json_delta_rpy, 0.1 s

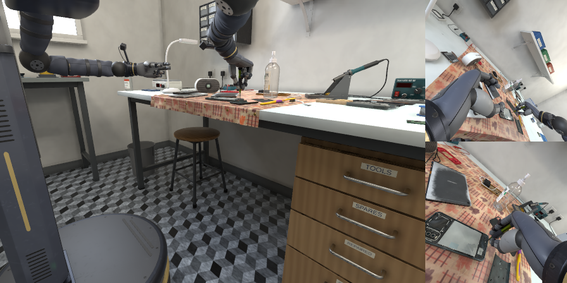R 599 -134 818, 19 2 -98, 98 3 19, 4, tips 15 37 124, 24 56 126, 6 55 125, -10 43 57, -22 41 52. L 471 230 904, 29 -96 0, -96 -29 0, 35, tips 15 -22 124, 24 -72 125, 6 -72 125, -10 -40 66, -22 -39 59. Base. Camera -69 -724 856, 63 72 -29, 75 -66 0

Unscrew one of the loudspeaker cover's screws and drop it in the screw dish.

{"right": {"grip": 0.00, "thumb": {"thumb_x": -0.5, "thumb_y": -1.8, "thumb_z": 0.6}, "index": {"index_x": 0.5, "index_y": 1.0, "index_z": -0.1}, "middle": {"middle_x": 0.0, "middle_y": 1.1, "middle_z": 0.3}}}
